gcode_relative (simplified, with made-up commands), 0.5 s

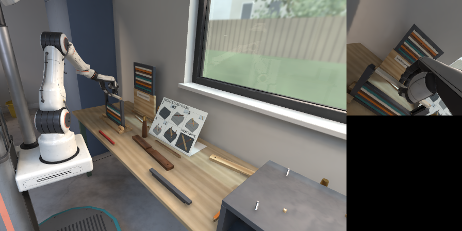R 477 534 1021, 29 0 -96, 94 20 29, 8, tips 22 52 176, 33 81 177, 10 80 177, -15 61 79, -31 60 72. Base. Camera 71 -948 1461, 52 77 -38, 84 -54 5

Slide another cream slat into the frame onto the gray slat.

G91 G1 X-0.5 Y4.3 Z-4.9 A1.6 B0.6 C0.2 S0.0
